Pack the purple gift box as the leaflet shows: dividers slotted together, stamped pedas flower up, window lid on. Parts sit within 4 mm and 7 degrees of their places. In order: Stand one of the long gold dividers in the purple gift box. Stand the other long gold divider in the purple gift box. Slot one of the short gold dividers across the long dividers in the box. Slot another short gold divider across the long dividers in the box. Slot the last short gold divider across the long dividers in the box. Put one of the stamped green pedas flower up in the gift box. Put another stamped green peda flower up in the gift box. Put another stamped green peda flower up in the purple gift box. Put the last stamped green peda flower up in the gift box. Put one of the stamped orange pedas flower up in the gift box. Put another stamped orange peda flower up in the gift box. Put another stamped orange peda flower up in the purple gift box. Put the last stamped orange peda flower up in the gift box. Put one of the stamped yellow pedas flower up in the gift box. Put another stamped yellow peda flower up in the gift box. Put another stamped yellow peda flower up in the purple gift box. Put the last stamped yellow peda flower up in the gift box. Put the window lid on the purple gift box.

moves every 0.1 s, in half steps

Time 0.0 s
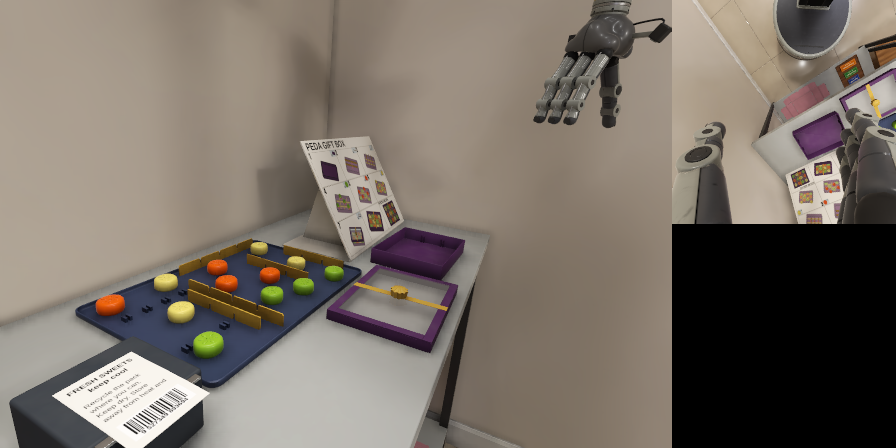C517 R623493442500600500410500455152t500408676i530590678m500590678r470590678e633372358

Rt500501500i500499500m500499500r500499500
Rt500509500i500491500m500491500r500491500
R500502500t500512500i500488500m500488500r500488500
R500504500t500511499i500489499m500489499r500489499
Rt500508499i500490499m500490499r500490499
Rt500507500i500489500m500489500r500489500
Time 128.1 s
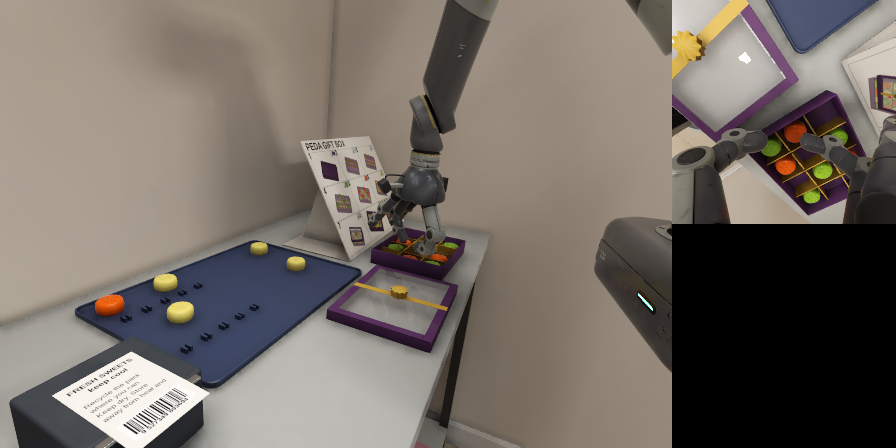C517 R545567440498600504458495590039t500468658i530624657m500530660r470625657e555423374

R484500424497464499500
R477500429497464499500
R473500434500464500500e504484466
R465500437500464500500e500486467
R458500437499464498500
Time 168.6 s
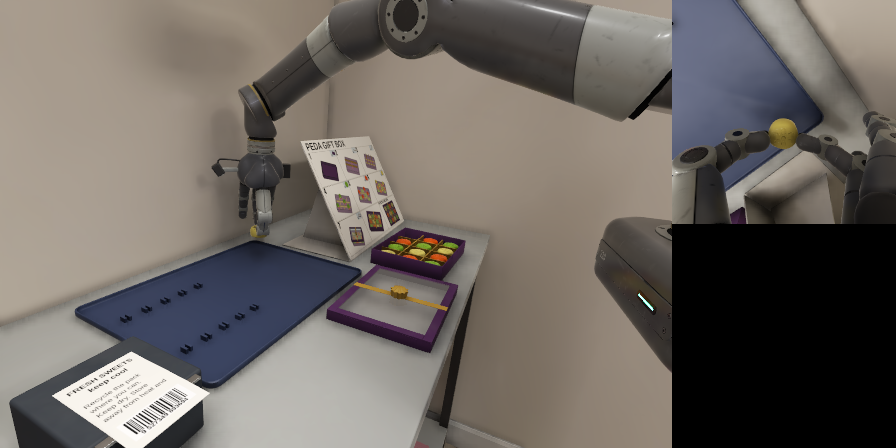C517 R460564457498600504470496595031t500471658i530607670m500525660r470607670e527466387

R500394500i500498501r500498501
R500392500t500503499i500501499m500497499r500499500
R501392502t500502499i500503499r500501500
R501392502i500503499r500502499
R501394502i500502499r500502499
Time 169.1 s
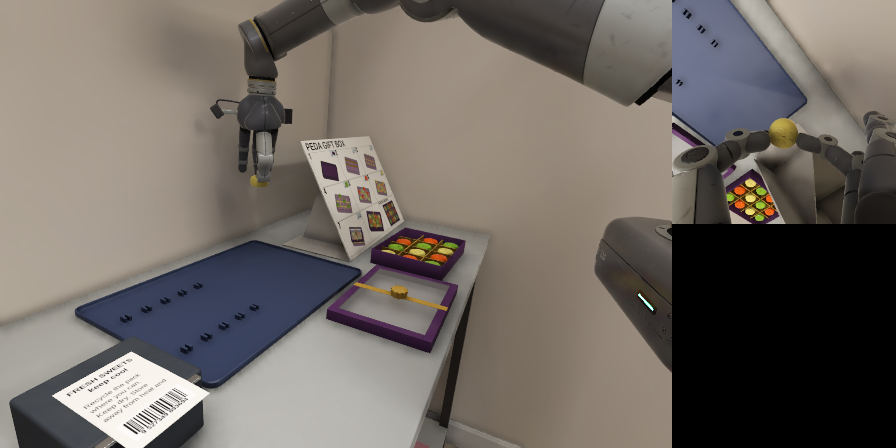C517 R460534457498600504470496595030t500471658i530608670m500525660r470608670e530456384

R504394502r500501499
R515396505499502498500i500501499r500502499
R528400510500504500500
R546408515500504500500
R561418520500504500500
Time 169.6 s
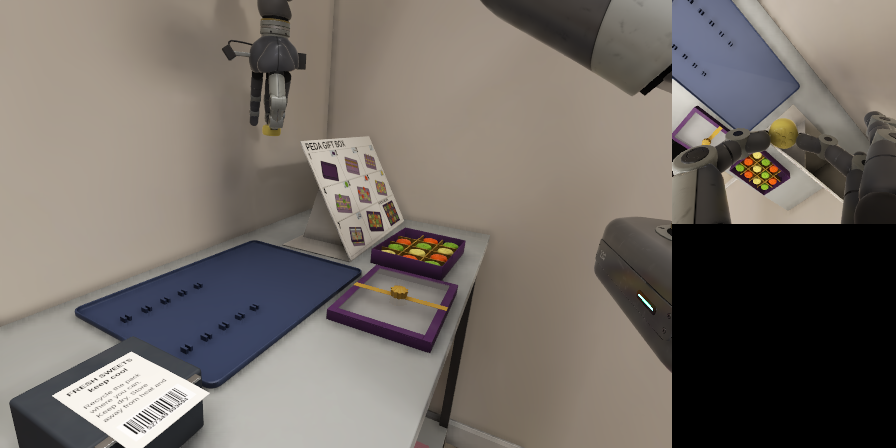C517 R468507460498600505473495596030t500471658i530609669m500525660r470610668e536448385

R578438528502508499500
R590456532502510499500
R596474533503508501500
R599486533503508501500e541448482
R601494534503510498500
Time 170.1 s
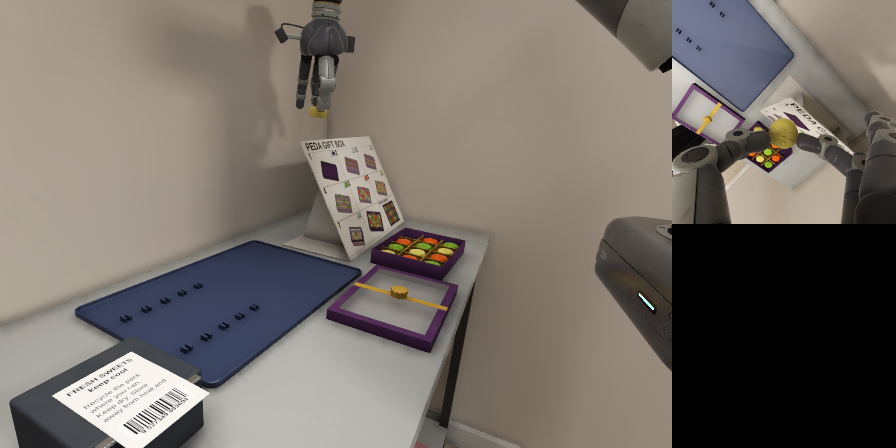C517 R493498468498600507481492598030t500471658i530609669m500525660r470610668e548432381

R600498535503510498500
R600500535503510501500
R601500534503510501500
R601500534504510499500
R599500533503510498500
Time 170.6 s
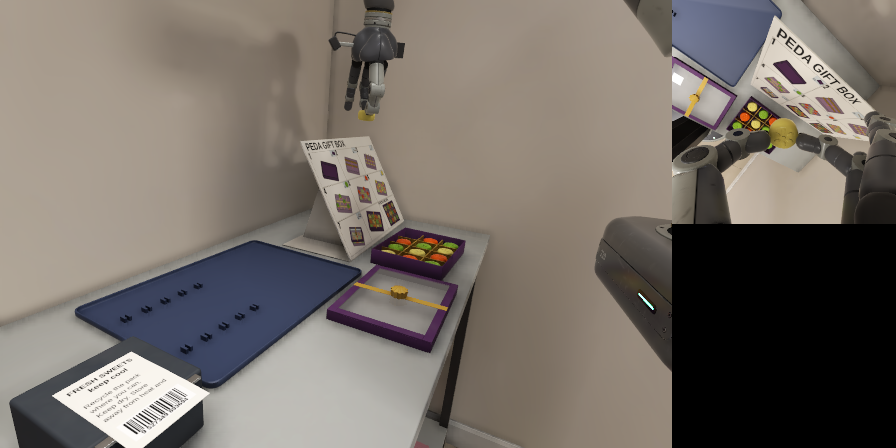C517 R521498478498599511490489599030t500471658i530609669m500525660r470610668e559423379

R600504535503510498500
R600510535503510501500
R596524533503510501500
R590538532503508498500
R577560526503506498500
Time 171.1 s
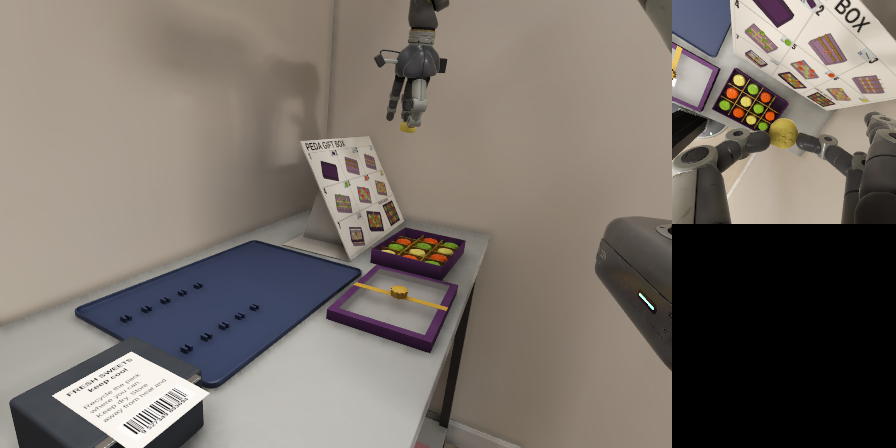C517 R547505487500599513498487599030t500471658i530609669m500525660r470610668e567421382

R564576520503506501500
R546590515503506501500
R531598511
R513604506
R506604501
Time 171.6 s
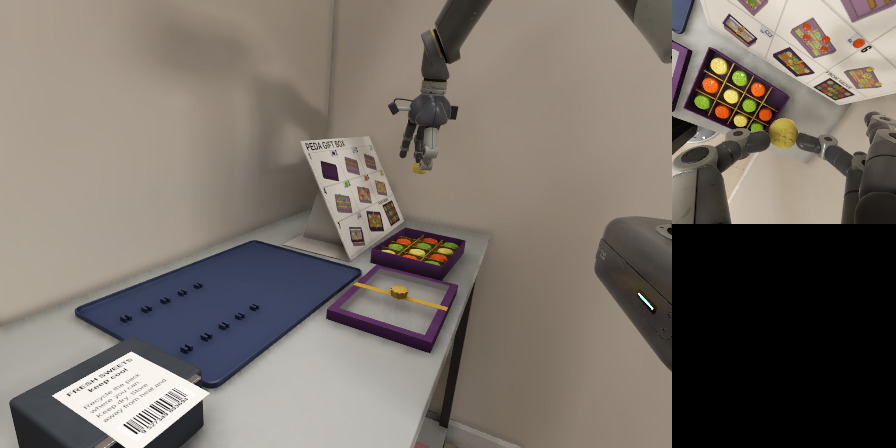C517 R557532490500599514502486599030t500471658i530609669m500525660r470610668e567425389

R499606498
R496606498
R499606498
R500602500
R499584498
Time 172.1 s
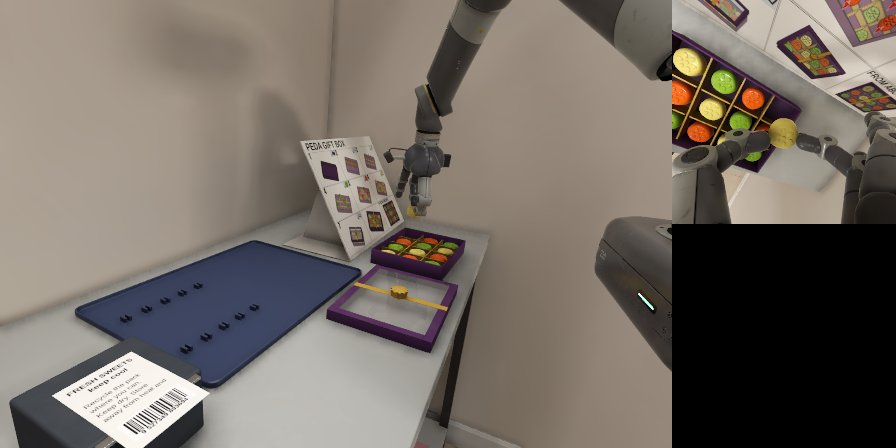C517 R557560490500599514502486599030t500471658i530609669m500525660r470610669e563435398

R497562499
R497532499
hold
hold
hold
hold
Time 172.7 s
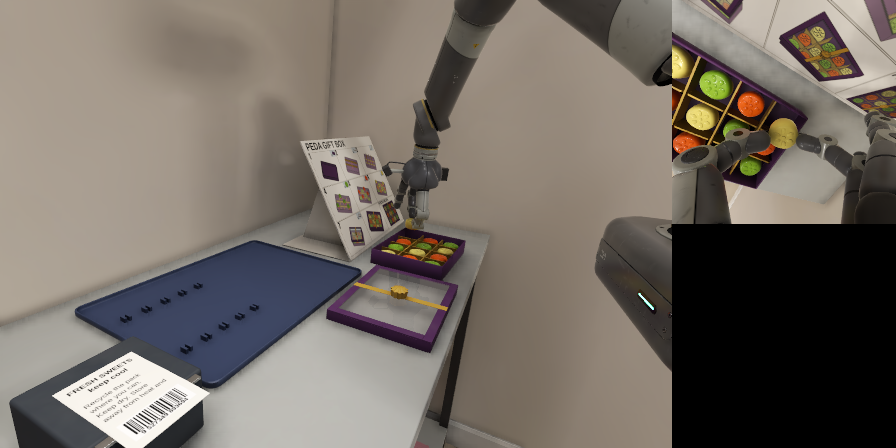C517 R557566490500599515502485599030t500471658i530609669m500525660r470610669e562439401

R502514499500506500500
R502530499500510500500
R500536500
R501532502502502499500i500501499m500498499
R502518499t500501500i500501500m500499500
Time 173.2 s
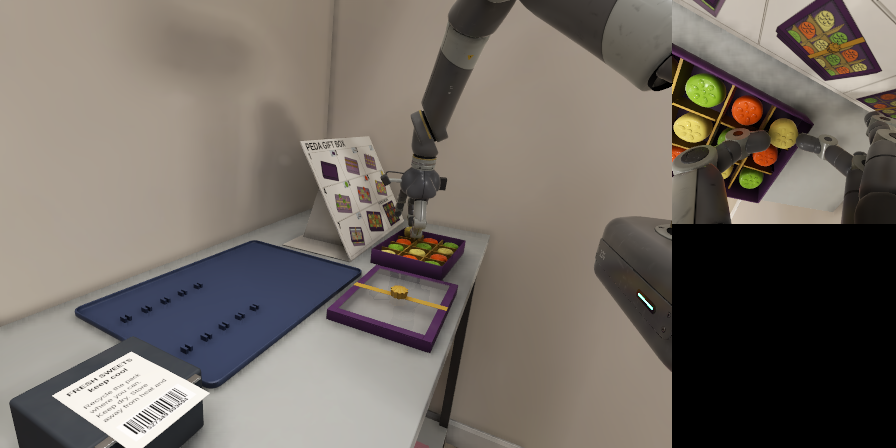C517 R557573490501599515506485599030t500471658i530609668m500525660r470610669e561443403

R499508498t500499500i500500501m500501500
R500500500t500497500i500499501m500502500
hold
Rt500499500i500502498m500502500r500507495
Ri500508494r500510492
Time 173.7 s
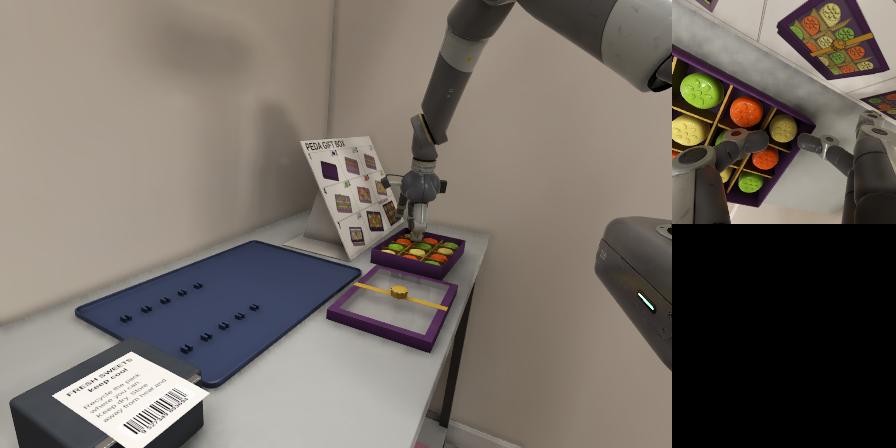C517 R557574490501599515506485599034t500469658i530605672m500527661r470611668e561443403

R498498497i500519485r500511491
R494484480498502501500r500508493
R489472457498506501500m500501500r500506495
R483472430497510499500i500508493
R476478413497512499500i500506494
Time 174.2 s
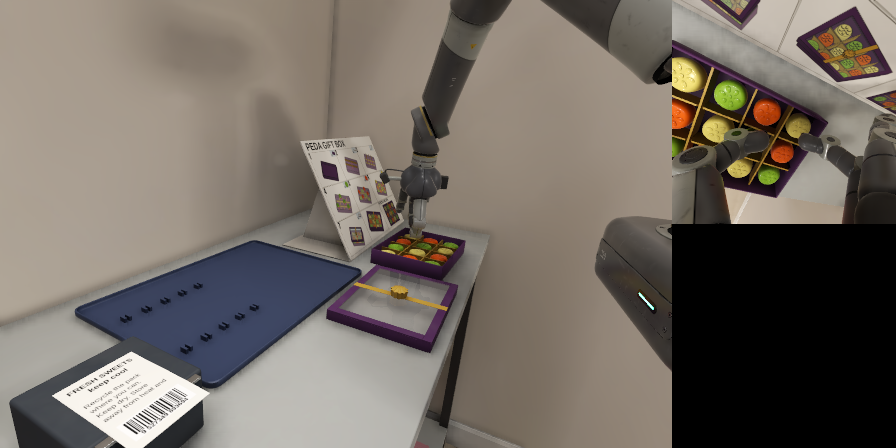C517 R555570481501599514511486598035t500470658i530619662m500528661r470624657e559437397

R473486405497514499500i500503497
R474490402496514501500
R474494402496512501500
R475496404494512499500i500503497
R472496403494514499500
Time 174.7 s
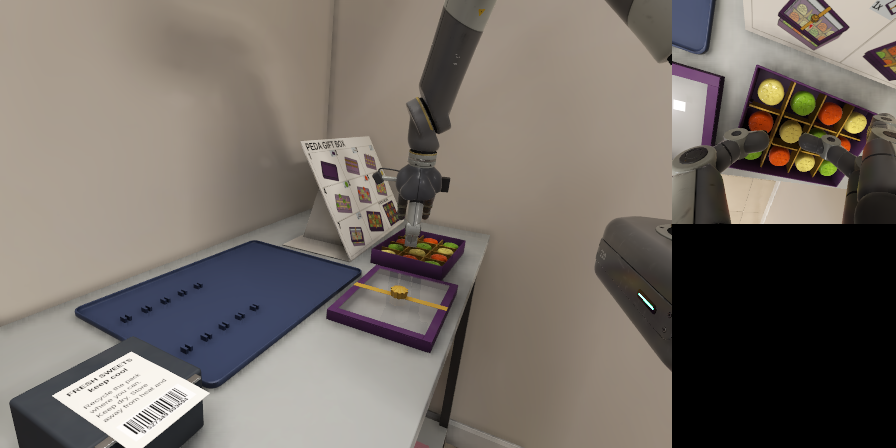C517 R548567455502599511523488597035t500470658i530617664m500528661r470624657e555426380

R472494403496514501500
R475494404496514501500i500506495
R475496404496514501500i500506495
R473498405496512501500
R473498405496512501500i500505496
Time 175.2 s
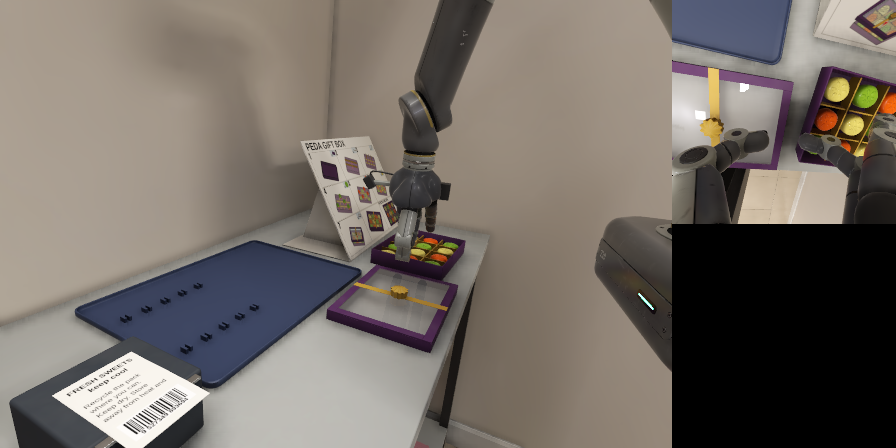C517 R540566428502600508536491593035t500470658i530618663m500528661r470624657e553419363

R475498404497514499500i500505496
R474502407497512499500i500505496
R478508423496510501500i500504496
R485514445496508501500
R493510471i500503497
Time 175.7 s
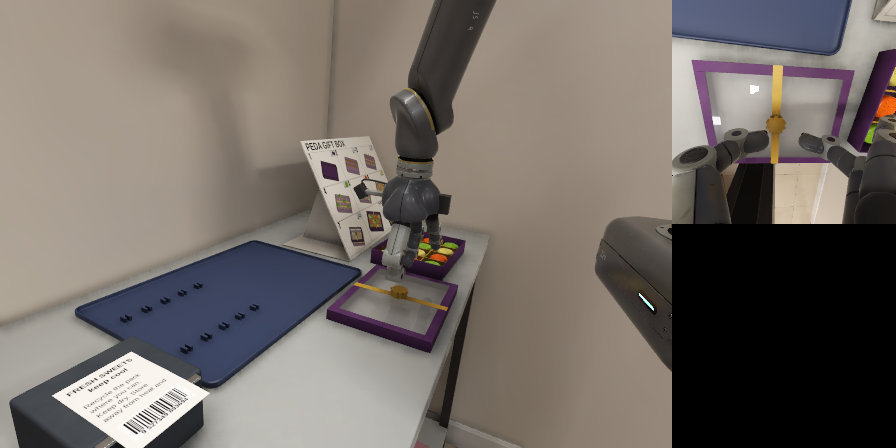C517 R534567406503600506546493588035t500470658i530621660m500528661r470624657e553416350

Ri500503497
hold
hold
Ri500503497
R500502500
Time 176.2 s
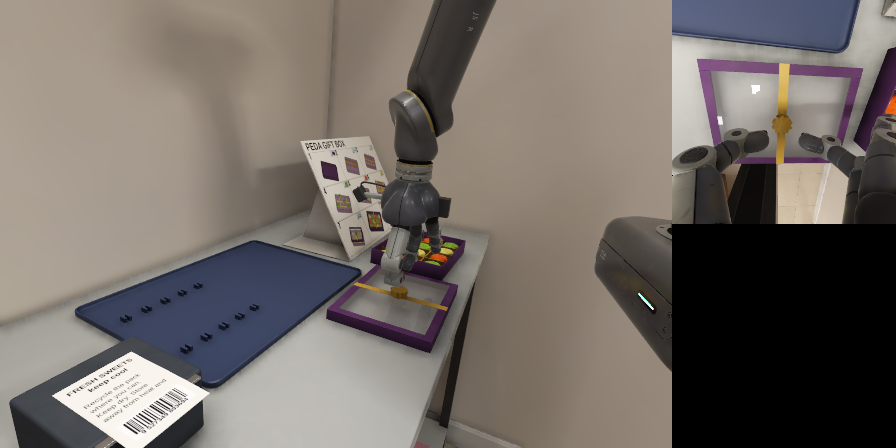C517 R534567404503600505546494588035t500470658i530620661m500528661r470624657e552416350

R498512501
R498524501i500503497
R498530501
R500530500i500503497
R500528500i500506494
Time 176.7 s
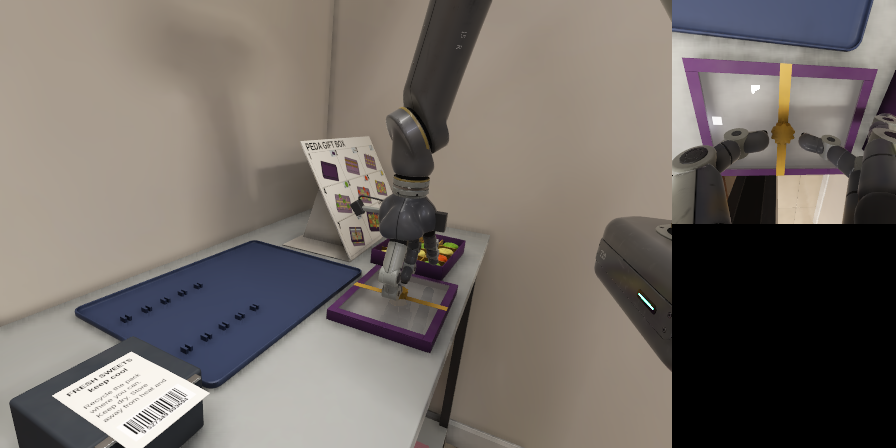C517 R534574405503600505546494589035t500470658i530618663m500528661r470624657e548419354

R500522500t500504500m500495500
R500512500t500505500
R500504500m500494500
Rt500503500m500494500
Rt500499500m500498499
Rt500499499i500503497m500497498r500495504
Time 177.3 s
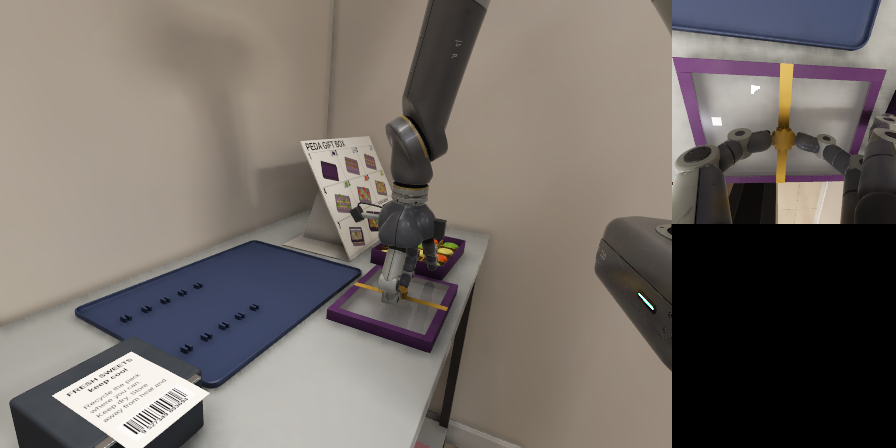C517 R533577405503600505546494588027t500473658i530619662m500523661r470624657e547421356

Rt500500499i500501499r500494505
Rt500502499i500499500m500496498r500493506
Rr500494505
R501496502i500501499r500493505
R503470505r500494504
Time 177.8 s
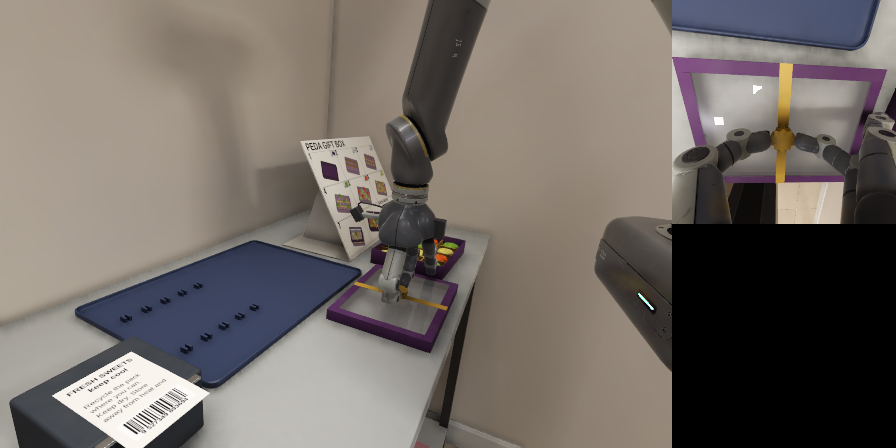C517 R534576405503600505546494588027t500473658i530613667m500523660r470614665e547421356

R507444517
R517434544
R526438572501502497500
R533454591499504496500
R537472600
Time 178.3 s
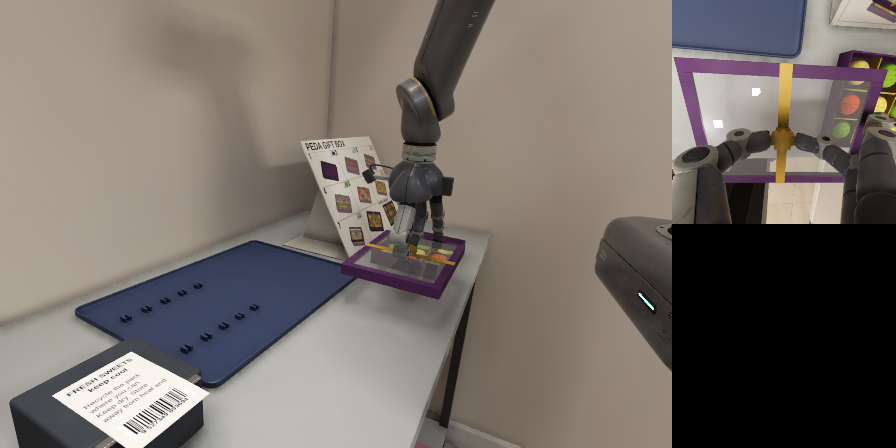C517 R540561422504600505548494588027t500473658i530613667m500523660r470612667e555416355

R538486605501504497500
R539494606
R538500605502504499500
R539502603502504499500
R538506602501502497500i500504497m500497499r500499501
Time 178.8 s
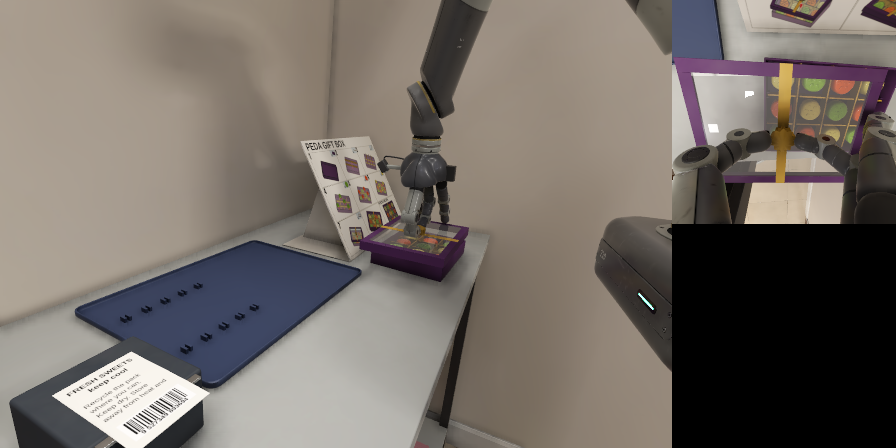C517 R551560451506600505550493586027t500473658i530613667m500523660r470612667e553423373

R536512598501502497500
R529520581
R520524556503502501500
R510516527
hold
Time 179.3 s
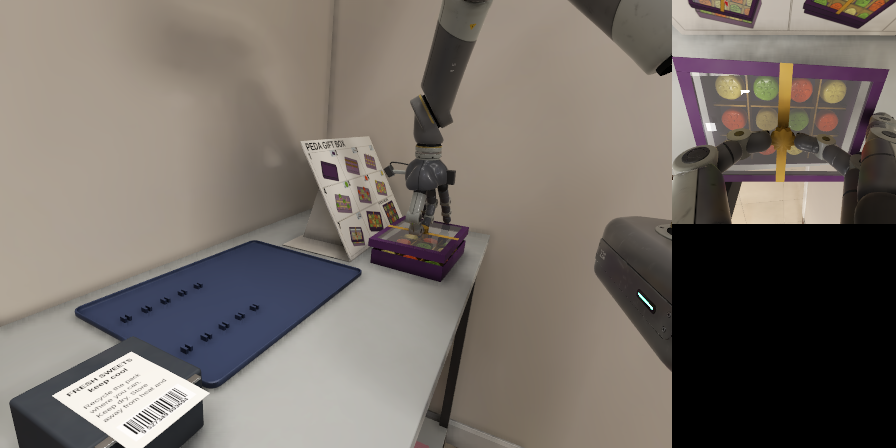C517 R557565467507600505552493585027t500473658i530615666m500523660r470611668e553433387

hold
hold
R498506501
R498514501497500499500
R500514500
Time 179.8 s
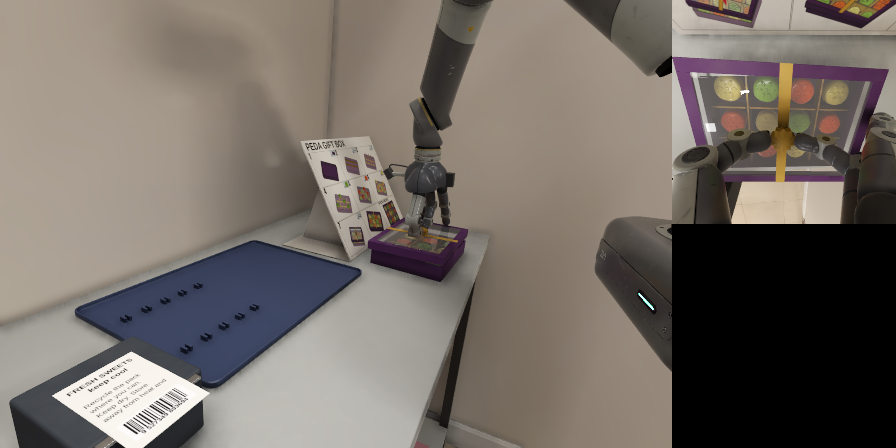C517 R557567467507600504552493585027t500473658i530615666m500523660r470611668e552434388

R503510501
R504506499
R506504501
R506504501501500502500
R504504499501500504500
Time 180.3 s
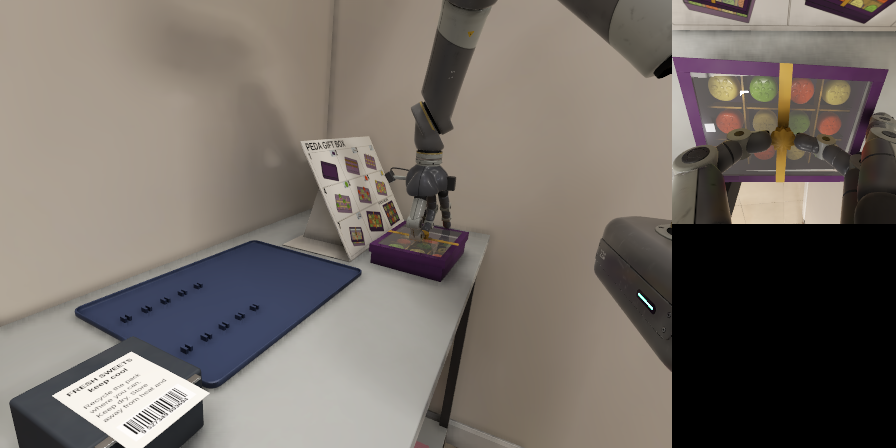C517 R558568467506600504551493585027t500473658i530615666m500523660r470611668e553435389

R502506499499500506500
R500510500499500506500
R500516500
R502518499
R500512500
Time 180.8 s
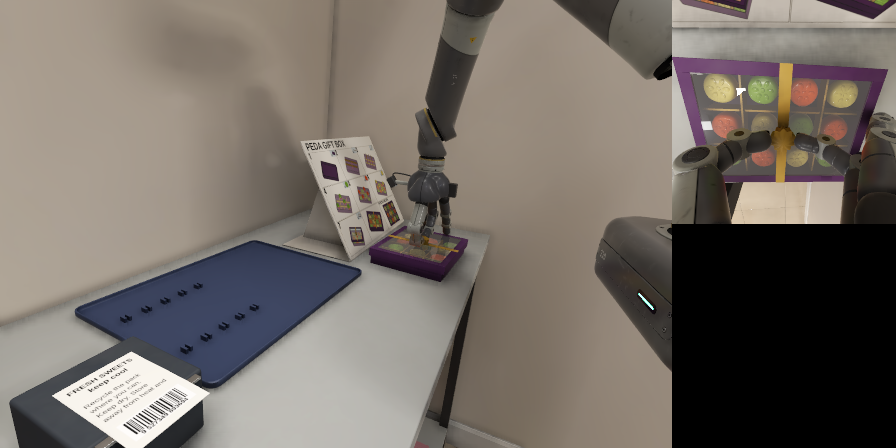C517 R558572467503600504552495586026t500473658i530615666m500522660r470611668e554436392

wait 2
R500500500t500501500i500501499m500499500
Rt500499500i500501500m500499500
Rt500498500m500501500
R500496500t500499500i500501499
R503478498t500499500m500502500
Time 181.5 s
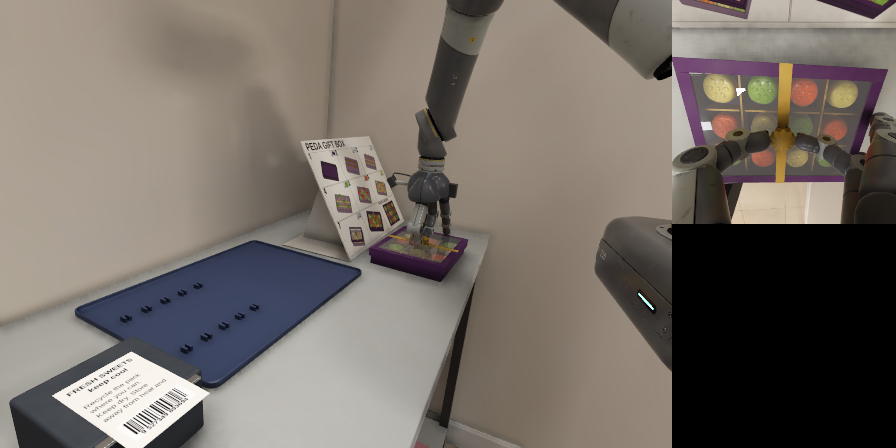C517 R558572467503600504552495585029t500471658i530614665m500523660r470611668e554435392

R508456495t500497500i500499501m500503500
R518434488t500493500i500504497m500509500r500506496
R530424483t500494500i500507494r500510493
R535422480i500508493r500510492
R536426479i500506494r500507494
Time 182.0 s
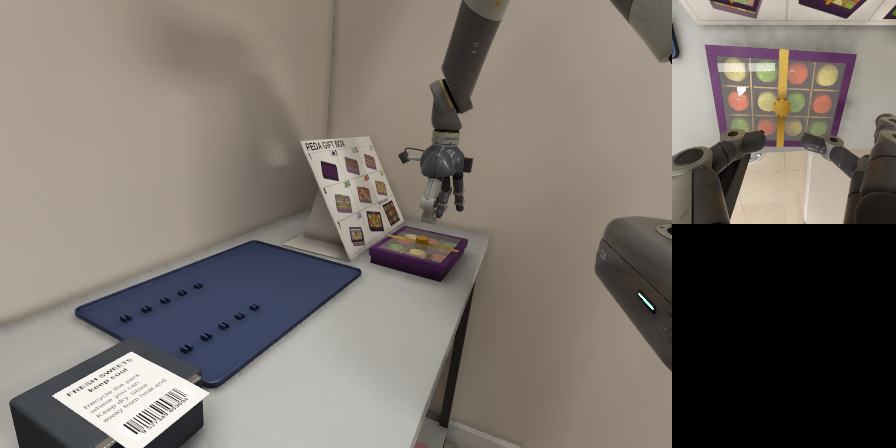C517 R564554463503600504552495585043t500466657i530620661m500532660r470620661e561424382

R530440483i500504496r500504496
R521460488r500503497
R510480493i500502499
R503494498
Rr500507494
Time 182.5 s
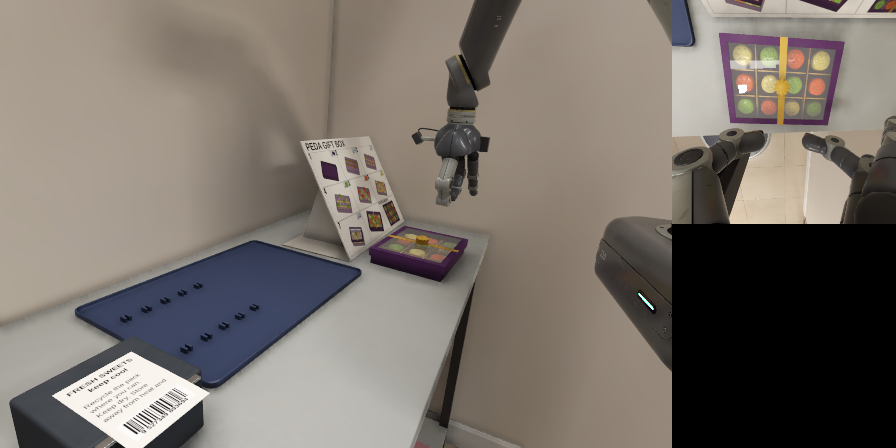C517 R569545460503600504552495585045t500465658i530625656m500533660r470617663e565419377

hold
Rr500508493
Rr500503497
hold
hold
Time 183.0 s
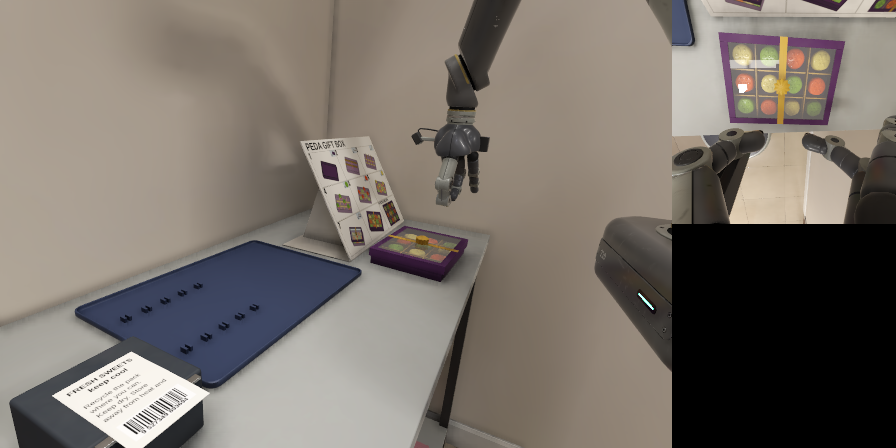C517 R569545460503600504552495585045t500465658i530625657m500533660r470624657e565419377

hold
hold
hold
hold
hold
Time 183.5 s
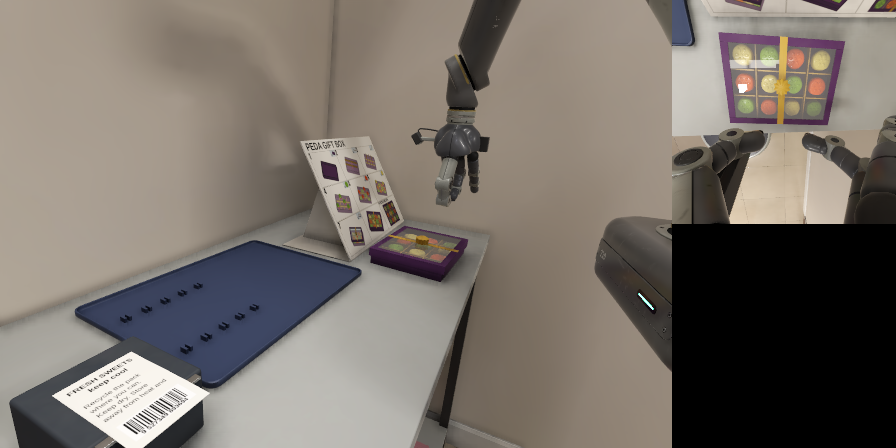C517 R569545460503600504552495585045t500465658i530625657m500533660r470625657e565419377

hold
hold
hold
hold
hold
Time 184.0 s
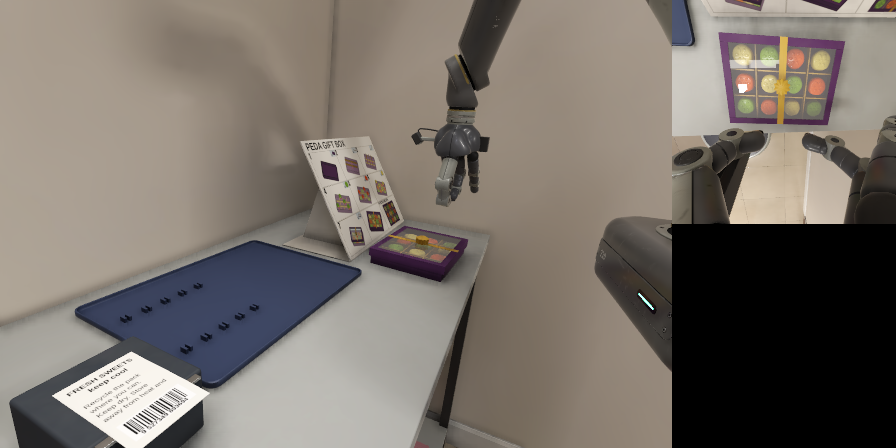C517 R569545460503600504552495585045t500465658i530625657m500533660r470625657e565419377

done
